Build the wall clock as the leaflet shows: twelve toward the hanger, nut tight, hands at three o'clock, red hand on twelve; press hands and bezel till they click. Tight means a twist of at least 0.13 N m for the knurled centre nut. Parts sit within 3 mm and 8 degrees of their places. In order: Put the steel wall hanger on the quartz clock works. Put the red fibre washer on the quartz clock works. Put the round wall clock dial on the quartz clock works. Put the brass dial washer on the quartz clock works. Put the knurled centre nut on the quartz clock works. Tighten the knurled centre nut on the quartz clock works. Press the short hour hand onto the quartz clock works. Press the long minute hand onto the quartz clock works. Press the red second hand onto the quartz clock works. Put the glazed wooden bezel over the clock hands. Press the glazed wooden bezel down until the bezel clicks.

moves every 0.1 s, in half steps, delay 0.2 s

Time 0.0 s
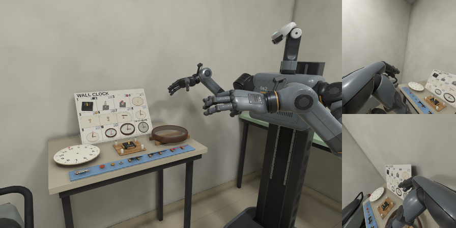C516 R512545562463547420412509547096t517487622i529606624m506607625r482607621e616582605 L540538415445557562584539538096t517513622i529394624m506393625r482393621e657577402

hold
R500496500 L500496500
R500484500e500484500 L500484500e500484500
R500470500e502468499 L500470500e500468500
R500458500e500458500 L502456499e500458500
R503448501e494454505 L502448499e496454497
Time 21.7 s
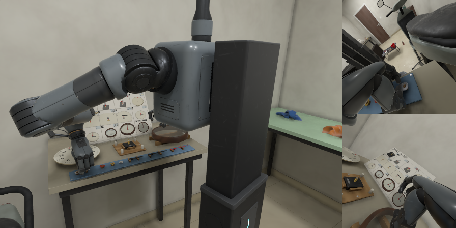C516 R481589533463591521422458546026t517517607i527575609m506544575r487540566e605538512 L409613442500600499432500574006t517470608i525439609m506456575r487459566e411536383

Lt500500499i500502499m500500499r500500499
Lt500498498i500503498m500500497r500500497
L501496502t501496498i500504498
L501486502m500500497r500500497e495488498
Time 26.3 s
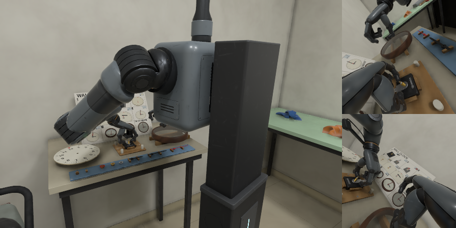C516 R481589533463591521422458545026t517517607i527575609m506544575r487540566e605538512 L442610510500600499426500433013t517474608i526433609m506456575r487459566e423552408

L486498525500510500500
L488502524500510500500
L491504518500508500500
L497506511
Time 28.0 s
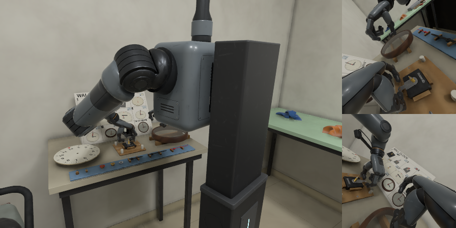C516 R481589533463591521422458545026t517517607i527575609m506544575r487540566e605538512 L440611517500600499420500440012t517474608i526434609m506456575r487459566e425550418

L490454454516490505500
L483464419530484511500
L480476389541478515500
L478486372543474514500
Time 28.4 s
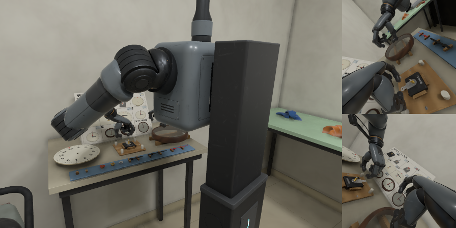C516 R481589533463591521422458546026t517517607i527575609m506544575r487540566e605538512 L437601511496600508423502436012t517474608i526434609m506456575r487459566e421549409

L477490366538472512500
R500500500 L478502368518472504500
R501500502 L477516375497474495500
L474526383485474488500
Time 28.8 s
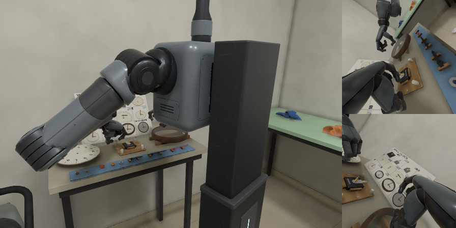C516 R481589532463591521422458545026t517517607i527575609m506544575r487540566e605538512 L432598484482593533436515424012t517474608i526434609m506456575r487459566e424550368

L471528389478474484500
L477524411480480488500
L485516440485486492500e511470470
L492508471e507488487
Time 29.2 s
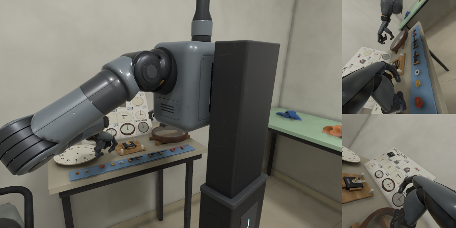C516 R481589533463591521422458545026t517517607i527575609m506544575r487540566e605538512 L427603459485597520453511412012t517474608i526434609m506456575r487459566e430539345

hold
L499502498497500499500
hold
hold
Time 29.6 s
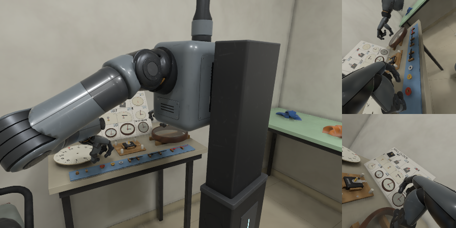C516 R481589533463591521422458546026t517517607i527575609m506544575r487540566e605538512 L426604453487598515457508410012t517474608i526434609m506456575r487459566e431534341

L500510500493500495500
R500500500 L499520503485500488500
L498530505480498483500
L497536504480500483500
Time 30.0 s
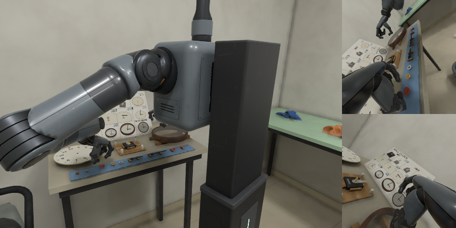C516 R481589533463591522422457545026t517517607i527575609m506544575r487540566e605538512 L426606453490599511457506410012t517474608i526434609m506456575r487459566e430535342

L499528503487500488500
L500514500t500498500i500503500
L502506499t500496500i500506500
L500504500
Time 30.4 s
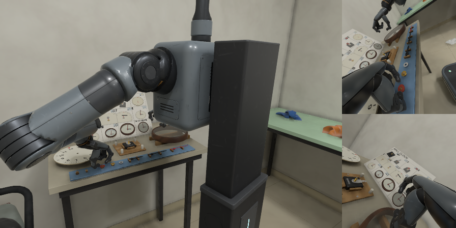C516 R481589533464591521422458546026t517517607i527575609m506544575r487540566e605538512 L426612453501600499458500409012t517474608i526434609m506456575r487459566e427539349

Lt500497500i500506500
Lt500499500
Lt500500499i500503498m500500499
Lt501498498i500504497m500500497r500500497
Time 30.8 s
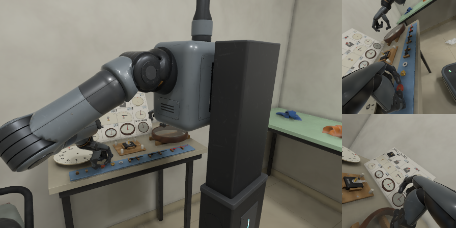C516 R481589533463591522422458545026t517517607i527575609m506544575r487540566e605538512 L426613453500600499458500409007t517471608i525439610m506456575r487459566e427539349

Li500503497
L499498498t501495498i500505498m500500497r500500497
L500494500t500495498m500500497r500500497
L501482502m500500497r500500497
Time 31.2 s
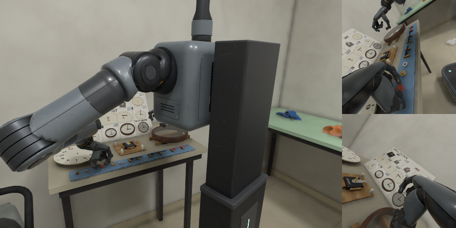C516 R481589533463591521422458545026t517517607i527575609m506544575r487540566e605538512 L426613453500600500458500409007t518472608i525440609m506456572r487459564e427539349

L505470509505498502500m500500497
L515462533517494507500m500500497r500500497
L525458559530490511500
L538460588542486517500m500500497r500499498
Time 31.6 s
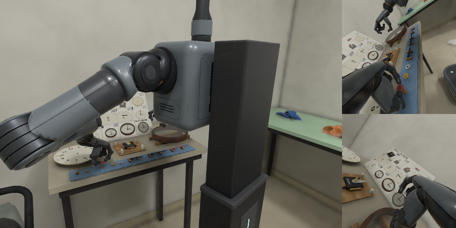C516 R481589533463591521422458545026t517517607i527575609m506544575r487540566e605538512 L427609455499600502459502409007t517471608i525440610m506456569r487459561e427538348

L544466608545484518500e578612530
L548478621527482509500
L545490628500480496500
L542498631474480484500
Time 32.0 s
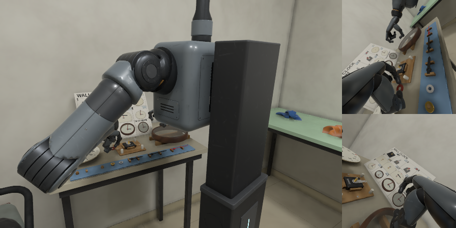C516 R481589533463591522422458545026t517517607i527575609m506544575r487540566e605538512 L434601476487595529467523408007t517471608i525440610m506456565r487459558e437552350

R499502503 L537506625460482478500
L528504595463486481500
L520502562473490487500
R500498496 L511500526
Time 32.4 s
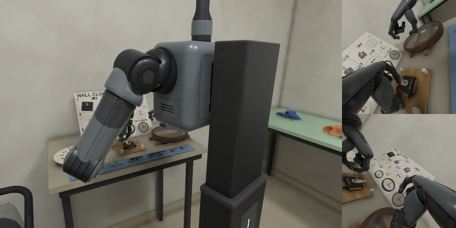C516 R481589533464591522422458546026t517517607i527575609m506544575r487540566e605538512 L442601502496600508483507402007t517471608i525440610m506456565r487458558e440568382

L505498504497498499500
hold
hold
L498504501
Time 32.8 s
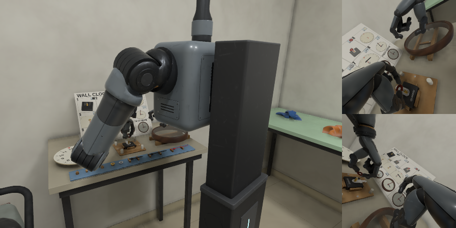C516 R481589533463591522422458545026t517517607i527575609m506544575r487540566e605538512 L445601507500600499486499401007t517471608i525440610m506456565r487458558e439568396

L500506500
L502512499501502497500
L502516499
L500520500
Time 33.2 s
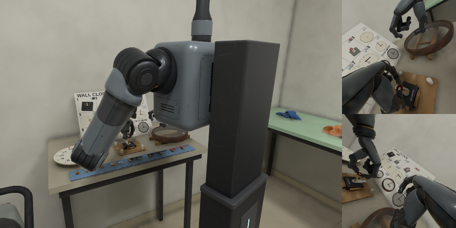C516 R481589533463591521422458546026t517517607i527575609m506544575r487540566e605538512 L444602507500600499486499401007t517471608i525440610m506456565r487458558e440568396

R501500502 L500522500t501497499i500504498
L500524500t500499500i500501500
L501522502t500501500i500499500
L500518500t500502500i500498500
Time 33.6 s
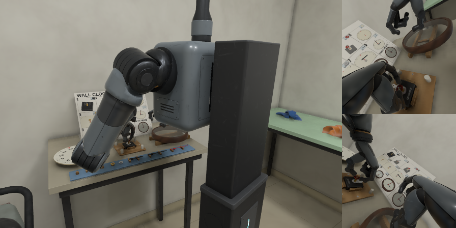C516 R481589533463591522422458545026t517517607i527575609m506544575r487540566e605538512 L445607507501600500486500401007t517471608i525440610m506456565r487458558e440569395

L500510500t500503500i500497500
L500504500t500506500i501492500m500500504r500501503
Lt500506500i501492499m500500506r500501505
Lt501503500m500501507r500501506
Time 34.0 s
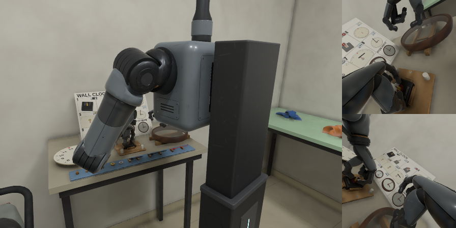C516 R481589533463591522422458545026t517517607i527575609m506544575r487540566e605538512 L445610507501600500485500401010t517474608i525438610m506456565r487458558e441569395

Lm500500506r500500505
Lt500501500i500497500
L500492500t500505500i501494500r500500502
R499500498 L499482498
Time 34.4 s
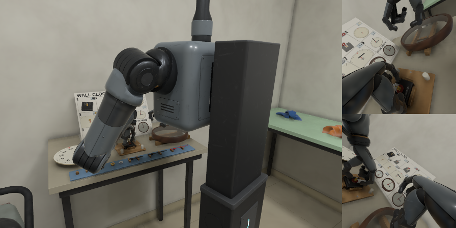C516 R481589533463591521422458545026t517517607i527575609m506544575r487540566e605538512 L445610507501600500486500401017t517478608i526431609m506457573r487460565e441569395

L493470495501498502500m500500501
L482462491503496501500
L459462481510492502500
R496500497 L434468466516488501500
